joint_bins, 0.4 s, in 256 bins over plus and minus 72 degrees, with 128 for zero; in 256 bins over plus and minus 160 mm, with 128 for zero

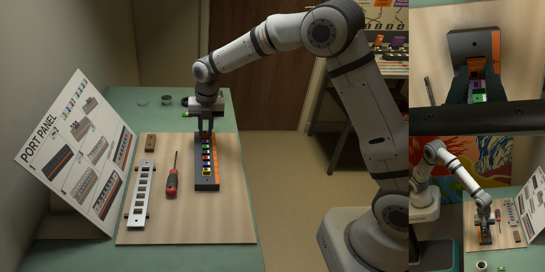R joints 45 35 92 0 53 46, 465 -407 73, -1 0 -100, -100 2 1, 20. Torso joints 461. Base. Camera 529 409 674, -6 -80 -60, -100 5 3

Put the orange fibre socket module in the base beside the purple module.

128 129 128 128 126 128 0 128 128 128 128
